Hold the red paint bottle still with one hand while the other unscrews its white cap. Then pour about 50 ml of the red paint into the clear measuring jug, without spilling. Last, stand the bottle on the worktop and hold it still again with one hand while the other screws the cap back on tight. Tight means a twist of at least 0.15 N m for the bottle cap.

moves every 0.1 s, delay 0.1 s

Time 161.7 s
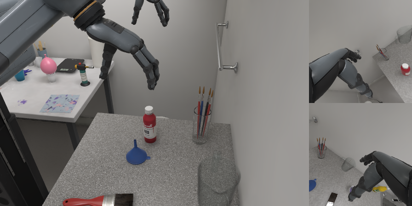C535 R481568373501600500598499482096t517487622i529606624m506607625r482607621e396562324 L492570484501600500402501518096t517513622i529394624m506393625r482393621e420569552

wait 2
Lr501511502
Lr504542495
Lr505563468
Lr504553450
Lr501526455
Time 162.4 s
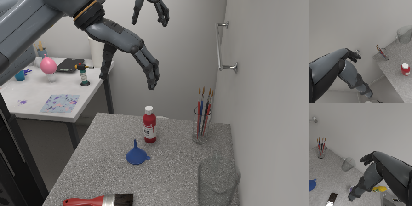C535 R481568373501600500598499482096t517487622i529606624m506607625r482607621e396562324 L492570484501600500402501518096t517513622i529394624m506393625r487447605e420569552

hold
Lr500502492
Lr500500495
R498502500502500500500t500504501i500496501m500495500r500495500 L500502498500502500500t500494502i499506501m500506500
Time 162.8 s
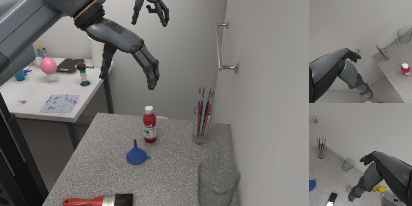C535 R481568373501600500598499482096t517487622i529606624m506607625r482607621e396562324 L492570484501600500402501518096t517513622i529394624m506393625r487461570e420569552

R495506501505500499500 L499505494500506500500t500489502i499511501m500512500
R491513501509500498500i500496501m500495500r500495500 L498509488500512500500t500488502i499511501m500512500
R487520501513500498500t500505501i500495500m500495500r500495500 L498513482500517500500t500488500i499512500m500512500
R483525501517500497500t500506501i500497500m500499500 L498517478500521500500t500490500i499511500m500512500
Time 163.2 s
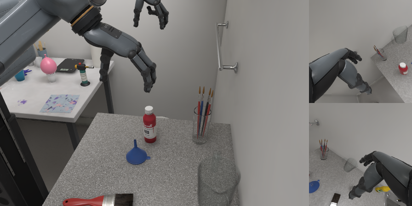C535 R479572374502600509598499482094t517491623i529602625m506602625r483601621e389566320 L492573480501600500405501530080t517502624i528405625m506405625r487460567e421571551

R480528501520500497500t500513502i500494501m500498500 L498519476500524500500t500491499i500504500m500505500
R479530502522500497500t500503500i500499500 L497520475500526500500t500495500i500504500m500505500
R479531503522500497500t500498500m500498500 L497521474500526500500t500497500m500502500
R480532504522500497500t500495499 L498521475499525500500t500492500i500506500m500506500r500500498
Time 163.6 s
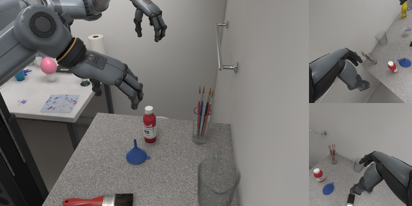C535 R471584376507592538598500482081t517500624i528596625m506599625r483598621e369577316 L491582470501600500422500562062t517492624i527413625m506413625r487460567e423577547

R480532504522499497500i500501500 L498521475499525500500t500499500i500501500m500501500r500500499
R480532503522500496500 L498520475500525500500t500501500
R480532503521500496500 L498520475500526500500r500500501
R479533503521500497500 L498520475500526500500
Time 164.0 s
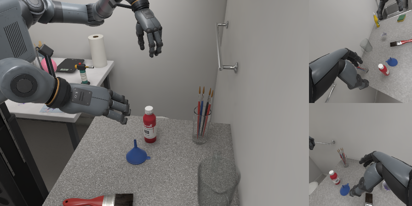C535 R463597379512575565599499483086t517496624i528598625m506598625r483598621e349591320 L490590459501600500450500586058t517490624i527416625m506415625r487460566e428581541

R479533504522500497500 L498521475500526500500
R480534504522500497500 L498522476500525500500
R481535505521499497500 L498523478500525500500
R481537506521499497500 L498525480499525500500
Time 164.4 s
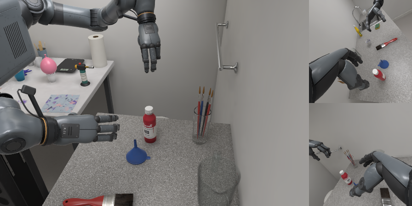C535 R454610381515550585599500483086t517496624i528598625m506598625r483598621e333602331 L489600448500600500486500599060t517491624i527415625m506415625r487460567e433585532

R481541508521500496500 L498526482499526500500
R482546510520500496500 L499528485500526500500
R484549512519499497500 L499529488500525500500
R488548515516499497500 L499530491500524500500
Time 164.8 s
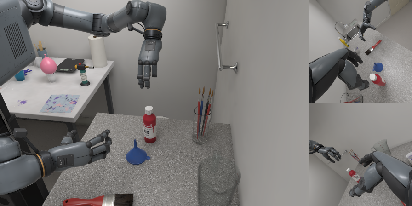C535 R446628385516522596599500483086t517496624i528598625m506598625r483598621e324615348 L489612441500600500524500597060t517491624i527415625m506415625r487460567e437587522

R492547516511500498500 L500530494500524500500
R496542514507500499500 L500527497500522500500
R498535512 L500522499500518500500
R500525509501499500500 L500517500500513500500
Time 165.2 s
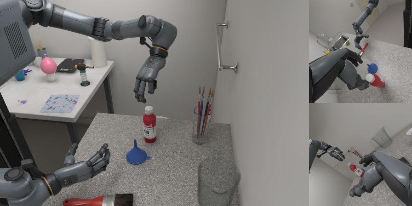C535 R443647391517505598599500483086t517496624i528598625m506598625r483598621e326622360 L489624439500600500555500584060t517491624i527415625m506415625r487460567e440589514

R500518507 L500511500500509500500
R500510504 L499506500500506500500
hold
hold
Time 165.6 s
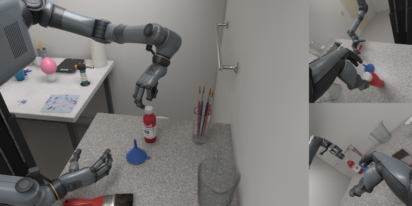C535 R443653393516505599599500484086t517496624i528598625m506598625r483598621e328624362 L488628438500600500565500576060t517491624i527415625m506415625r487460567e441589512

R500500500 L500501500m500501500
L502504501t500495500i500505500m500505500
L503508502
L503512502m500505500
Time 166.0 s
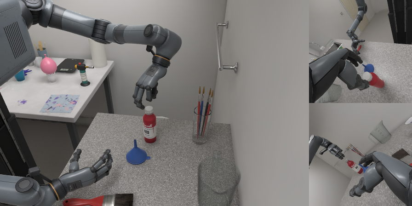C535 R443653393516505599599500484086t517496624i528598625m506598625r483598621e328624362 L489629439500600500565500576055t517490624i527418625m506418625r487460567e441589511

L503514502t500496500i500505500m500505500
L502515501t500496500i500505500m500505500
L500514500i500505500m500505500
L500512500t500496500i499505500m500505500
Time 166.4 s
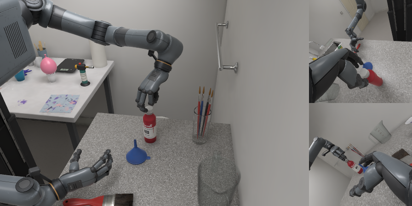C535 R443653393516505599599500484086t517496624i528598625m506598625r483598621e328624362 L490635439500600500565500576044t517485624i526423625m506424625r487460567e440591510

L500509500t500496500i499505500m500505500
Lt500496500i499506500m500505500
Lt500495500i499506500m500505500
Lt500495500i499506500m500505500
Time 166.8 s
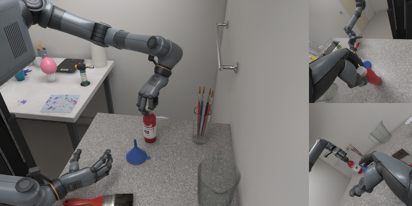C535 R443653393516505599599500484086t517496624i528598625m506598625r483598621e328624362 L490638439500600500564500576034t517480624i526430625m506430625r487460567e440592510

Lt500495500i499506500m500505500
Lt500495500i499506500m500505500
Lt500498500i500501500m500505500
Lt500494499i500504499m500502499
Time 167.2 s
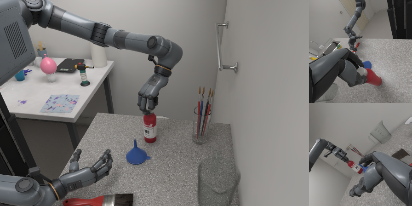C535 R443653393516505599599500484086t517496624i528598625m506598625r483598621e328624362 L490638439500600500564500576025t517477624i525435625m506435625r487460567e440592510

Lt501482495i499509497m500506497r500499498
Lt502473491i499514495m500511495r500500497
Lt502478493i499512496m500509496
L500500500i499513496m500511496r500500497
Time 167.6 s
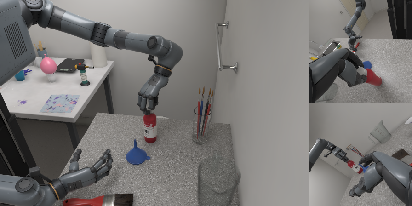C535 R443653393516505599599500484086t517496624i528598625m506598625r483598621e328624362 L490638439500600500564500576022t516474623i525436625m506435625r487460565e440592510

Lt503479494r500500497
Lr500500497
hold
L500499500r500500497
